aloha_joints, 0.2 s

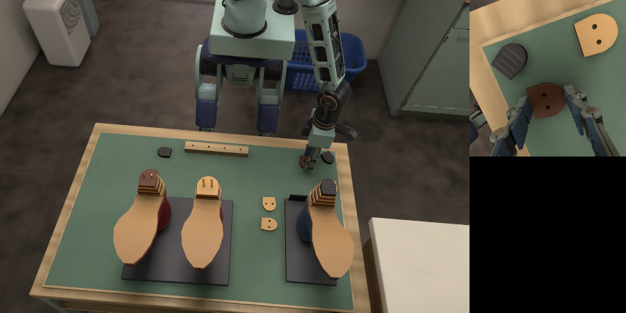R joints -17 46 19 113 -32 26 -27, 400 236 34, 0 -1 -100, 100 -6 0, 48. Torso joints 413. Base. Camera 1050 5 932, -58 0 -82, -7 100 5
[-0.299, 0.798, 0.326, 1.981, -0.558, 0.455, -0.468, 0.35, 0.413, 0.000, 0.000, 0.000]

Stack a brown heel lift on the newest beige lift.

[-0.291, 0.785, 0.335, 1.984, -0.552, 0.466, -0.475, 0.27, 0.413, 0.000, 0.000, 0.000]
